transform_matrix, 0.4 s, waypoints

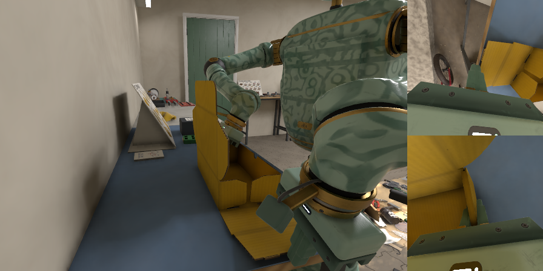R 496 -58 25, 49 -11 -86, -22 -98 0, 9. L 571 337 31, -6 -25 -97, -21 -94 26, 0. Base. Camera 793 490 278, -41 -87 -27, -90 43 -1
right matrix: 0.841 -0.220 0.494 0.496 -0.188 -0.976 -0.114 -0.058 0.507 0.003 -0.862 0.025; gripper: 0.009
left matrix: 0.975 -0.214 -0.063 0.571 -0.223 -0.942 -0.252 0.337 -0.006 0.260 -0.966 0.031; gripper: 0.000
base: 0.000 0.000 0.000

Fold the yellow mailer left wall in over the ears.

right matrix: 0.836 -0.218 0.504 0.497 -0.186 -0.976 -0.114 -0.058 0.516 0.001 -0.856 0.021; gripper: 0.000
left matrix: 0.973 -0.195 -0.123 0.568 -0.230 -0.826 -0.514 0.317 -0.002 0.529 -0.849 0.056
